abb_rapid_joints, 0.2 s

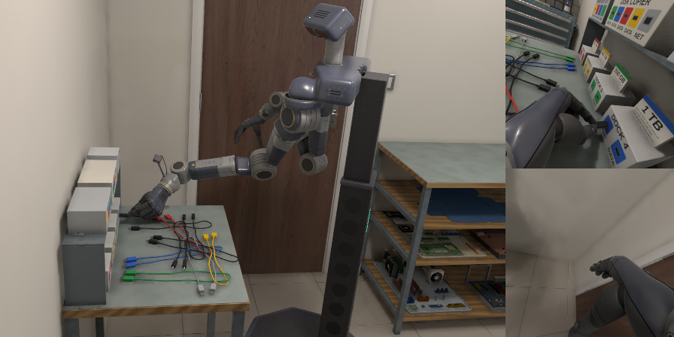R joints 28 5 -4 128 14 -98 -17, 388 -281 134, 0 0 -100, 100 0 0, 96, tips 15 -12 123, 21 106 124, 4 106 125, -13 107 122, -28 104 102. L joints -37 40 69 57 -105 -56 157, 590 372 37, 71 46 -54, 55 -84 0, 0, tips 13 -42 124, 16 -55 126, 6 -44 64, -10 -42 56, -22 -41 51. Torso joints 660. Base. Camera -224 1760 834, 26 -90 -36, -95 -30 8
T_ROB_R: MoveAbsJ [27.8,5.3,-4.5,128.0,14.4,-98.2,-16.6], vmax, fine, tool0;
T_ROB_R: g_MoveTo 96.0;
T_ROB_R: Set_thumb [14.9,-12.0,123.1];
T_ROB_R: Set_index [21.1,105.7,124.2];
T_ROB_R: Set_middle [4.0,106.3,125.3];
T_ROB_R: Set_ring [-12.5,106.7,121.6];
T_ROB_R: Set_little [-28.2,104.4,102.2];
T_ROB_L: MoveAbsJ [-36.7,40.1,68.7,57.2,-105.2,-56.0,157.2], vmax, fine, tool0;
T_ROB_L: g_MoveTo 0.0;
T_ROB_L: Set_thumb [13.4,-42.3,124.0];
T_ROB_L: Set_index [16.0,-55.4,126.3];
T_ROB_L: Set_middle [6.2,-44.3,63.5];
T_ROB_L: Set_ring [-10.2,-42.5,56.4];
T_ROB_L: Set_little [-21.7,-41.3,51.4];
Set_torso [660.3];
Set_base [0.0,0.0,0.0];

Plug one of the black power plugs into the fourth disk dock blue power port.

T_ROB_R: MoveAbsJ [27.7,5.5,-4.6,127.8,14.2,-98.2,-16.4], vmax, fine, tool0;
T_ROB_L: MoveAbsJ [-35.8,40.3,68.1,56.2,-105.5,-55.1,157.5], vmax, fine, tool0;
T_ROB_L: Set_thumb [17.5,-60.8,116.3];
T_ROB_L: Set_index [20.1,-33.0,116.9];
T_ROB_L: Set_middle [6.1,-44.4,63.4];
T_ROB_L: Set_ring [-10.4,-42.7,56.1];
T_ROB_L: Set_little [-21.2,-41.2,51.4];
